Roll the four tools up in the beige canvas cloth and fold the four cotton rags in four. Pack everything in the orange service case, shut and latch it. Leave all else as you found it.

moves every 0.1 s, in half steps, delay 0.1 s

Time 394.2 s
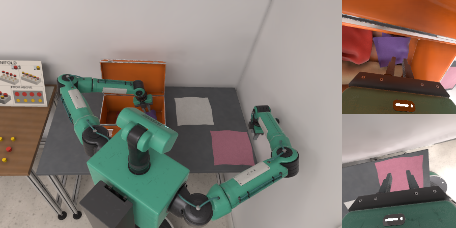C550 R646797460514599500501500400041e629713371 L488808510524597505597476503020e386735483

L506458494500500506500
L510440492500500508504
L514426488500502510500
L518424484498504510503e532472519
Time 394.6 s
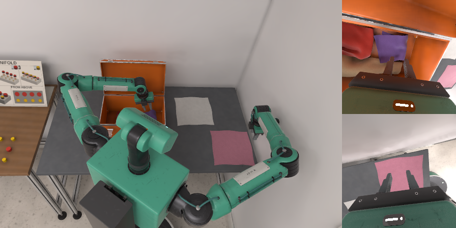C550 R646797460514599500501500400041e629713371 L489800509521598505598479503028e388733484

L534436481498512508500e545474523
Re498504508 L549452477500518508503e559478527
L565472469502526506500e573490532
L577486466502532504500e583494532
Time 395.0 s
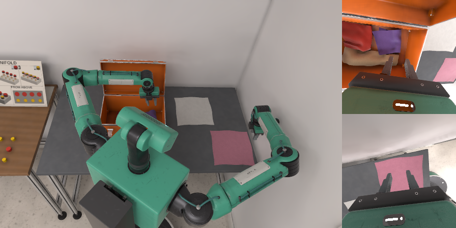C550 R646797460514599500501500400041e629713371 L497786505515599503599486495034e396727489

L585490462502534502500e591494530
L585492462504536502505e591494526
L583494462504536502500e594494520
L585494462502536502500
